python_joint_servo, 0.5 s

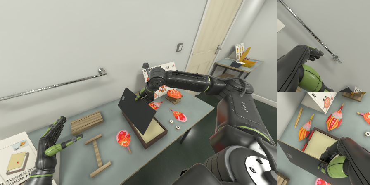R joints 94 66 -86 121 75 -80 150, 477 -236 232, 37 62 -69, 22 -78 -59, 0, tips 15 42 124, 21 55 126, 4 55 125, -13 52 121, -27 51 109. L joints -13 16 -6 133 49 -15 49, 423 106 255, 47 -88 10, -83 -48 -29, 96, tips 15 12 123, 21 -106 124, 4 -106 125, -13 -107 122, -28 -104 102. Torso joints 381. Base. Camera 97 -42 604, 70 -37 -60, -47 -88 0
right.servo_j([1.635, 1.159, -1.492, 2.119, 1.313, -1.396, 2.613])
right.gripper.move(0.000)
right.move_thumb(0.015, 0.042, 0.124)
right.move_index(0.021, 0.055, 0.126)
right.move_middle(0.004, 0.055, 0.125)
right.move_ring(-0.013, 0.052, 0.121)
right.move_little(-0.027, 0.051, 0.109)
left.servo_j([-0.231, 0.271, -0.108, 2.324, 0.858, -0.253, 0.853])
left.gripper.move(0.096)
left.move_thumb(0.015, 0.012, 0.123)
left.move_index(0.021, -0.106, 0.124)
left.move_middle(0.004, -0.106, 0.125)
left.move_ring(-0.013, -0.107, 0.122)
left.move_little(-0.028, -0.104, 0.102)
torso.move(0.381)
base.move(0.000, 0.000, 0.000)

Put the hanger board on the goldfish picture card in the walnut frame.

right.servo_j([1.573, 1.285, -1.500, 2.145, 1.327, -1.374, 2.691])
right.move_thumb(0.016, 0.056, 0.119)
right.move_index(0.020, 0.047, 0.123)
right.move_middle(0.005, 0.053, 0.124)
right.move_ring(-0.012, 0.051, 0.120)
left.servo_j([-0.232, 0.271, -0.109, 2.324, 0.858, -0.252, 0.852])
